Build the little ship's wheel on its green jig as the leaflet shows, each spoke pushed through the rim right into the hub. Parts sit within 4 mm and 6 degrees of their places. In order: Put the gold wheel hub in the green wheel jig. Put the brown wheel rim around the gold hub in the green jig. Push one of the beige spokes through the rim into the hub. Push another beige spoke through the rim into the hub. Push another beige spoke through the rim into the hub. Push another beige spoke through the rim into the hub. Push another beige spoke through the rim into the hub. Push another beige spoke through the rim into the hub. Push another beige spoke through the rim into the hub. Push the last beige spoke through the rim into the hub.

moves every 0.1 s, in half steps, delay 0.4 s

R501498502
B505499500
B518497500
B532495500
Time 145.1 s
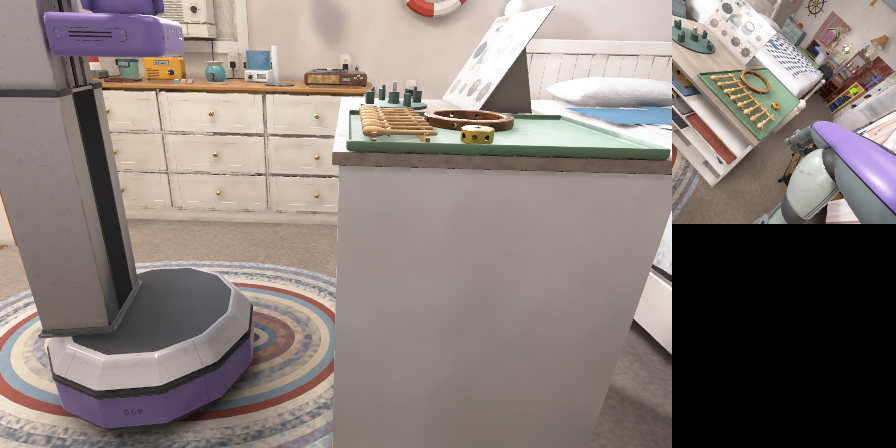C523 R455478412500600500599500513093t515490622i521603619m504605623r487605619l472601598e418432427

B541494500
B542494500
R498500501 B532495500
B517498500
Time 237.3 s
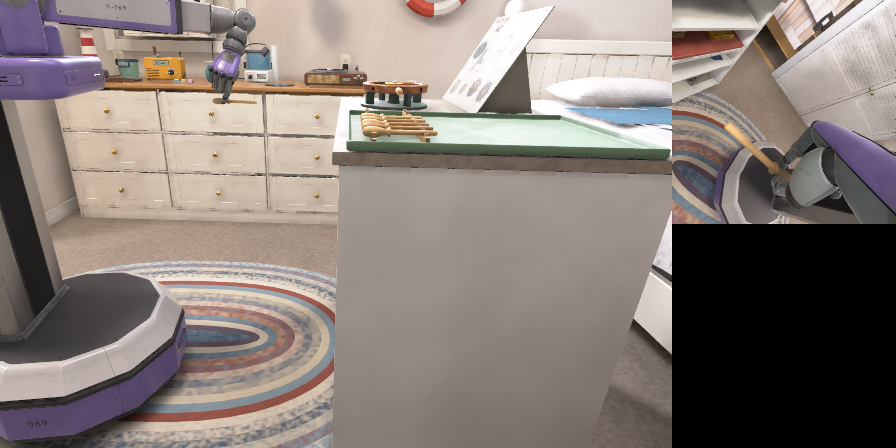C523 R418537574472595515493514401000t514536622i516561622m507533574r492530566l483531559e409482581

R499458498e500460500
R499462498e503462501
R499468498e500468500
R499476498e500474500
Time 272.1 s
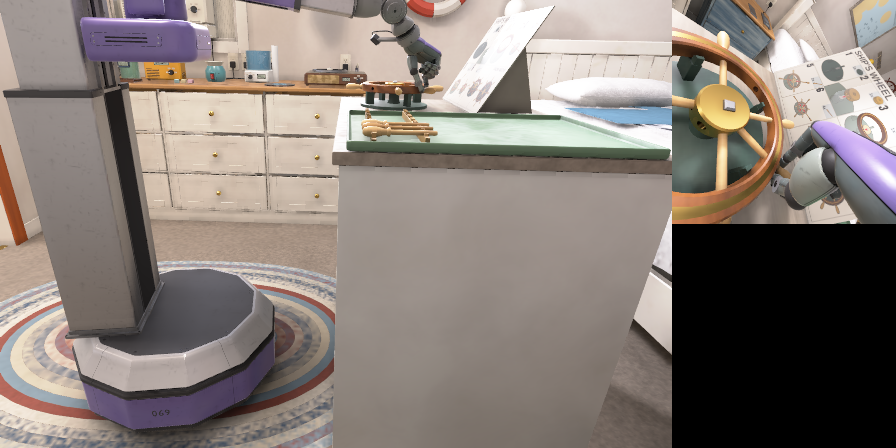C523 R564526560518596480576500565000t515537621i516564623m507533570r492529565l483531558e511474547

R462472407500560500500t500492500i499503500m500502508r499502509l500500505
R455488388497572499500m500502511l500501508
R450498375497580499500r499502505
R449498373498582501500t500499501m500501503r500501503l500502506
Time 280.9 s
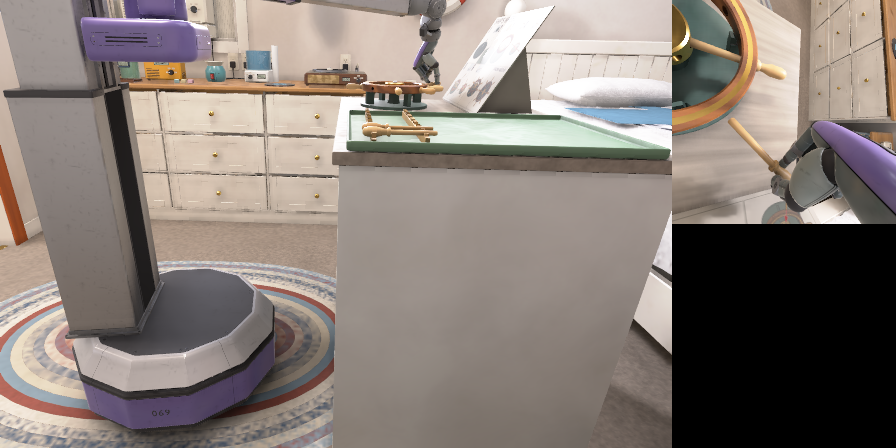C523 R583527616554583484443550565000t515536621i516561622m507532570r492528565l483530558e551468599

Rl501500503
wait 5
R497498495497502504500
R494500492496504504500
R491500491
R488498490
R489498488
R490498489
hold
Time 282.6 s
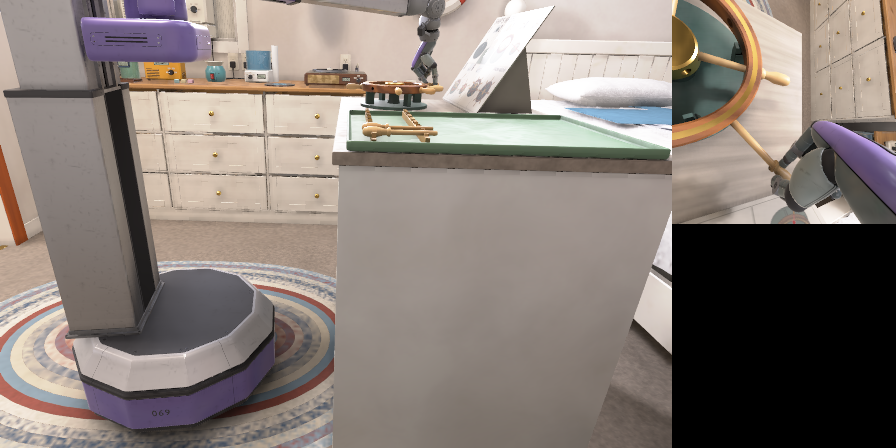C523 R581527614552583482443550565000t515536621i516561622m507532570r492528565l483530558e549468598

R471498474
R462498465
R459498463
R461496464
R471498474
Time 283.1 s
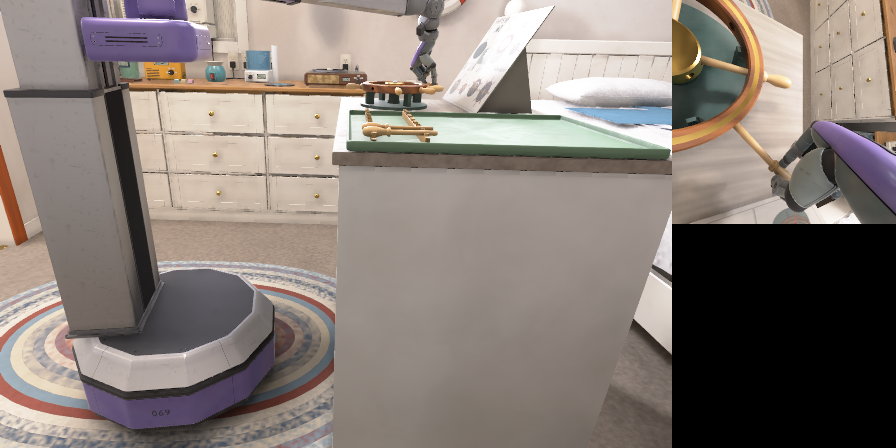C523 R579527612552583481444550566000t515536621i516561622m507532570r492528565l483530558e547468596

R483498484
R491498491
hold
hold
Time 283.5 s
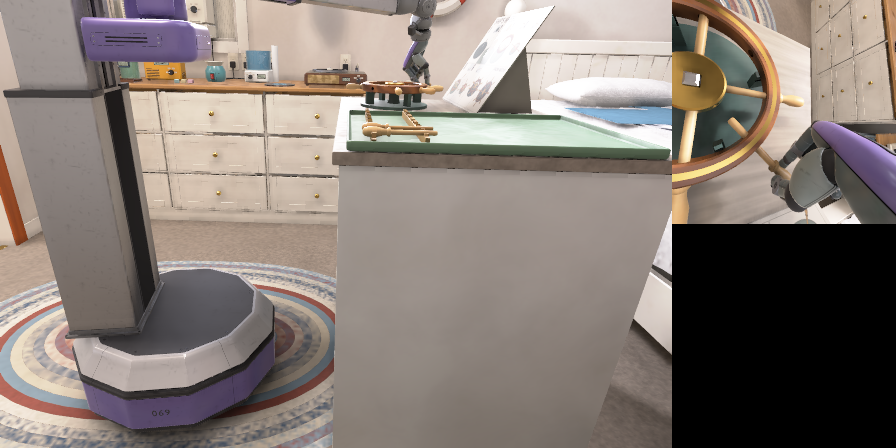C523 R571527605552583481444550566000t515536621i516561622m507532570r492528565l483530558e539468590

hold
hold
R498496496
R496496496502498499500
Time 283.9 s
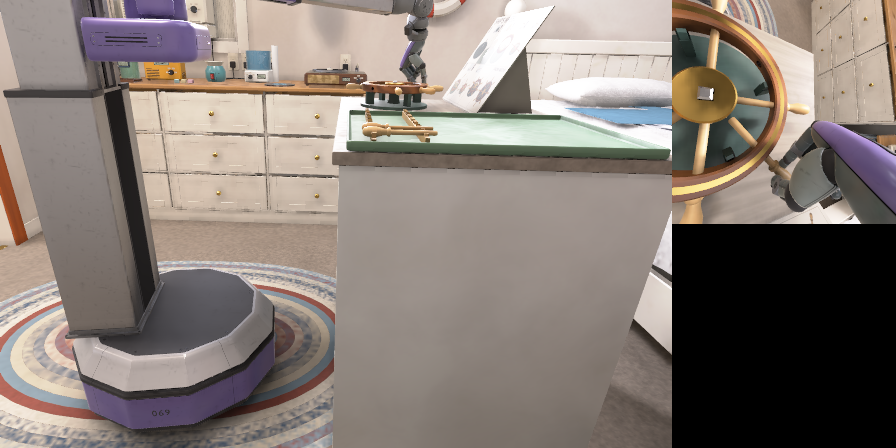C523 R570527604552583481444550566000t515536621i516561622m507532570r492528565l483530558e538468589

R494496492
R491498491
R487498488
R483498488500498500500
R483496488
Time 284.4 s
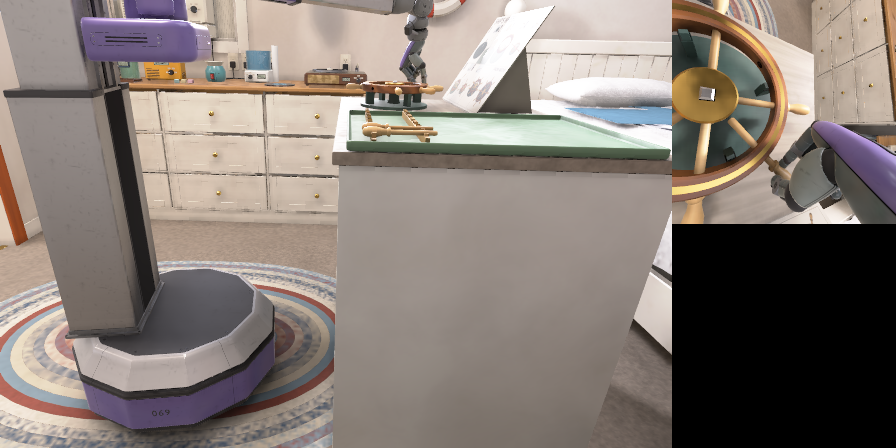C523 R570527603552583482443550566000t515536621i516561622m507532570r492528565l483530558e538468588

R486496489500498500500
hold
R496498496
hold
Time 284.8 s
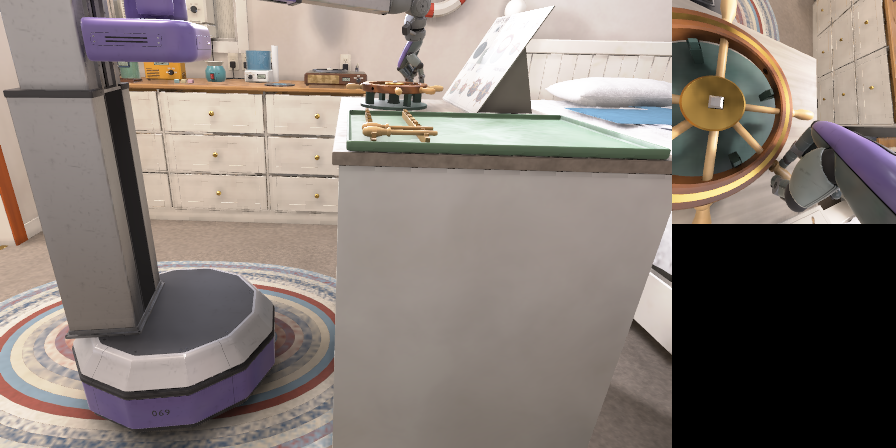C523 R567527601552583482443550565000t515536621i516561622m507532570r492528565l483530558e535468586

hold
Rt502510496i502489497l500500502
R496498496t501503499i501496499r500500499l500500501
Rt500499500i500501500r500500501l501500500
R495494494r500500501l501500500
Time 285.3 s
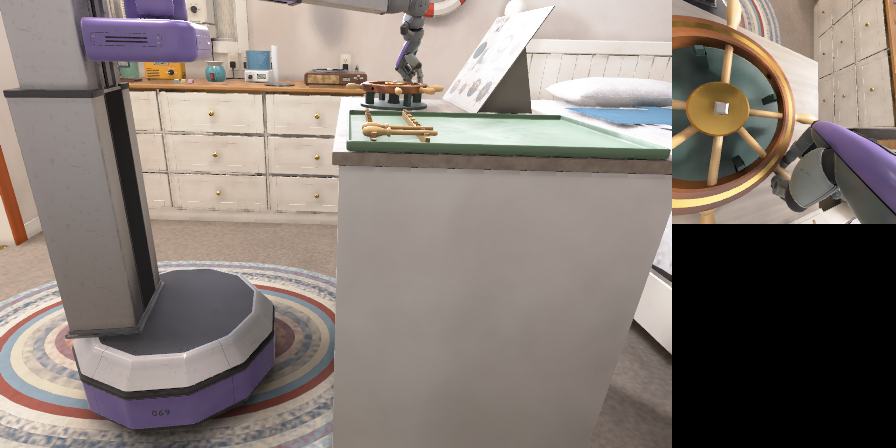C523 R566527601552583483442550565000t515536621i516561622m507532570r492528565l483530558e534468586

R496476493502502499500t500499500i499501500r500500499
R495460485502508499500i499501500r500500499
R488450463503526501500t500497500i499503501
R483452439505546502500t500494500i499504501m500500503r499500503l500500502
R475468412509566504500m500500506
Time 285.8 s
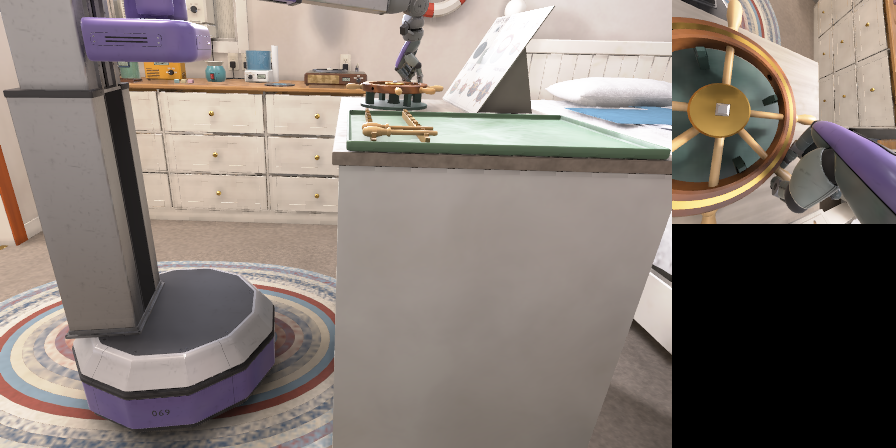C523 R566527600552583483442550565000t515535622i516563622m507532570r493528566l483530559e534467585

R468486388511580504500t500496500i500501500m500502510r499500504l500499505
R467496378511588504500l500501507
R467496378512590501500r500503506
R466498376511592499500m500501503r500503506
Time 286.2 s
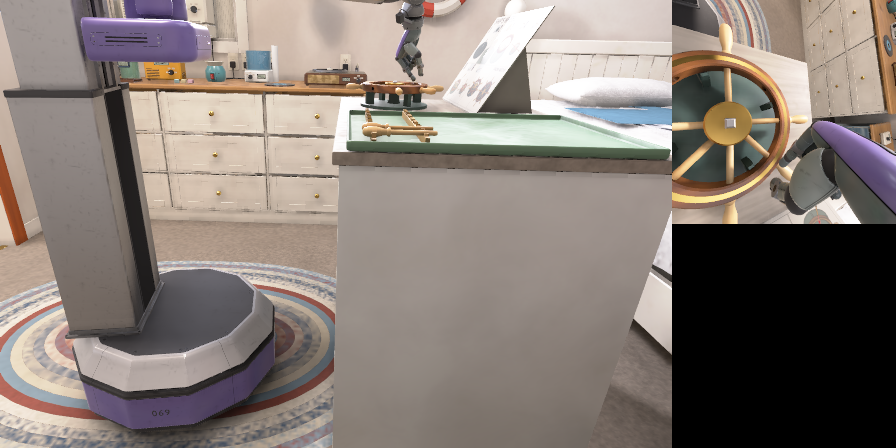C523 R563518591547584474459547578003t515531622i515566623m507532572r492528567l483530559e529460575

R465498374512592496500m499502506l501501502
R465498374511590495500r499501503l500501502
R465498372510592493500l500501504
R465498374507590492500
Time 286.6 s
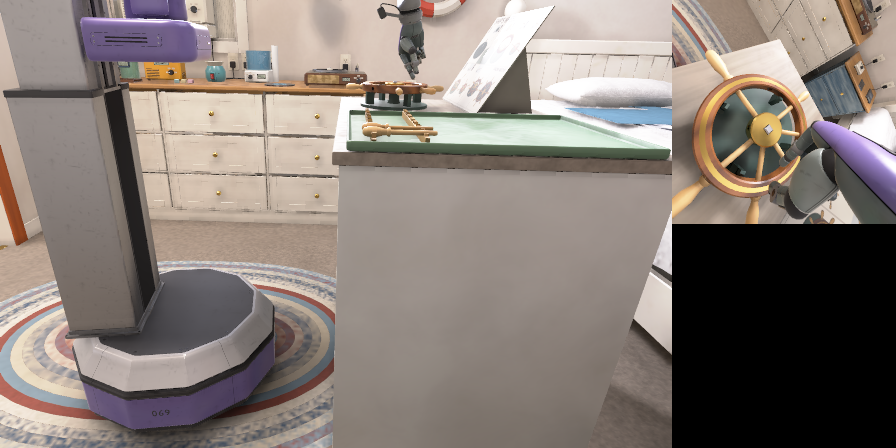C523 R556517566523588459512539591007t515528621i515567623m507534581r492530574l482531566e519460555

R467498373505590493500m500501501
R465498374504590491500
R465498372503592487500
R464498370500592487500
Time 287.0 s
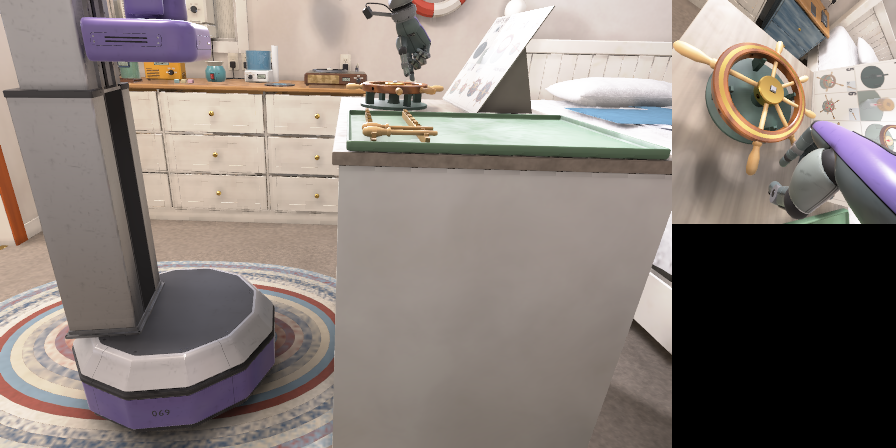C523 R549517541499591460567531567008t515528621i515567623m506536586r491532578l482532569e507461537

R464498370496590488500
R465498372495590489500
R464498370493592490500
R465498372493590490500
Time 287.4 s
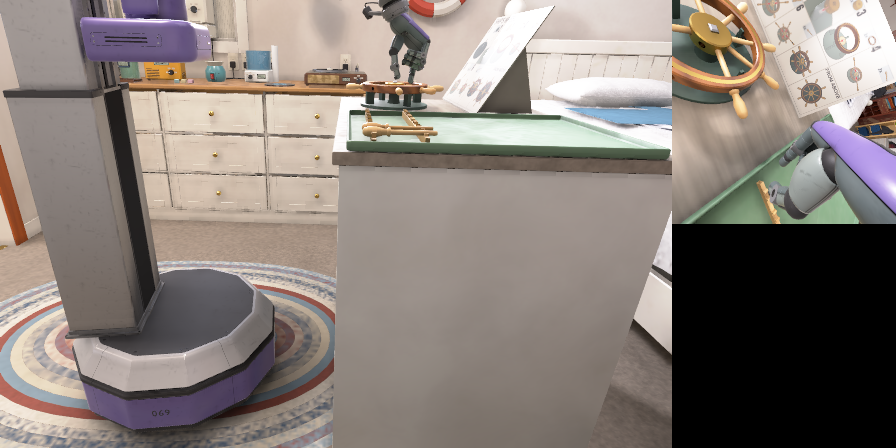C523 R541517515482594471596523514008t515528621i515567623m506536587r491532578l482532570e498461523

R464500370491592491500
R463500373487590493500
R462500371487590496500
R465500377486588498500
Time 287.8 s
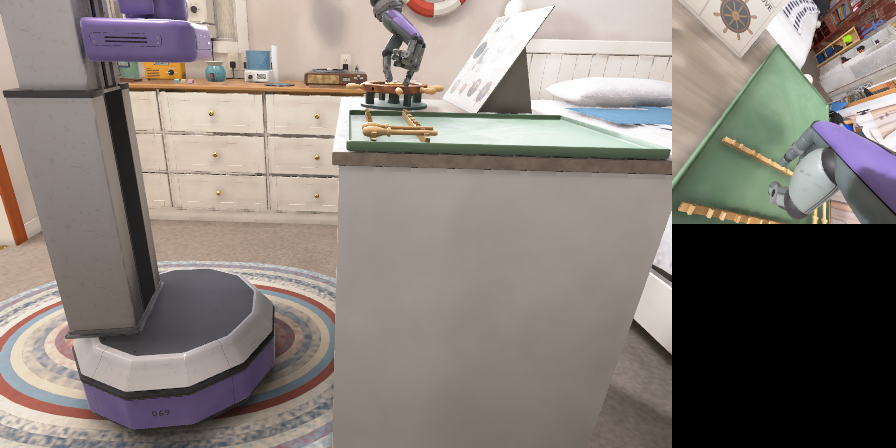C523 R534517489474595484587515452008t515528621i515567623m506536587r491532578l482532570e497462511

R467504382486584498500
R473520406488568499500
R478538430492550502500
R490542462495526503500
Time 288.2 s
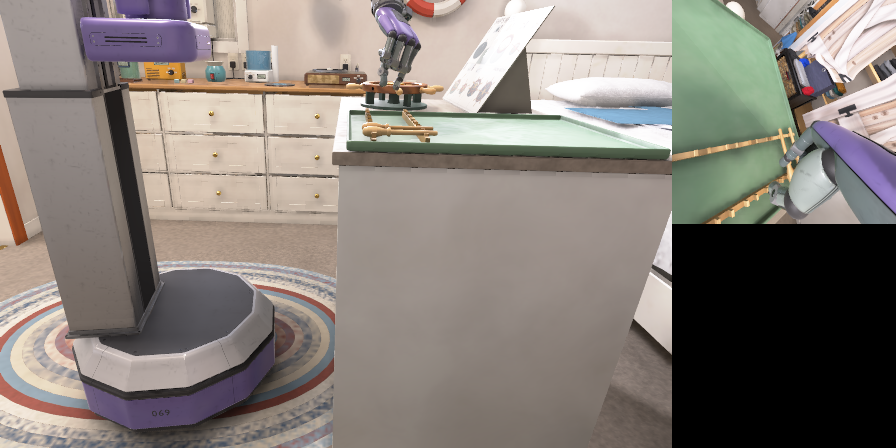C523 R526517464473596495541507409008t515528621i515567623m506536587r491532578l482532570e502464495

R497536486496510502500
R499520498
hold
R500500500
